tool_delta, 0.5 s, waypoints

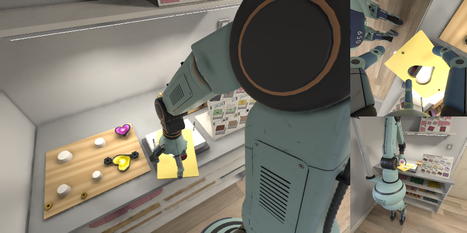R -6 561 304, 2 99 -13, -37 12 92, 108, tips 0 -62 146, 54 31 146, -54 31 147. Base. Head -27 46. Camera 1561, 0 72 69, 100 0 0

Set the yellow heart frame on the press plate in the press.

R515518516485496486499t500500501i500500500m500500500 B500499500 E500501
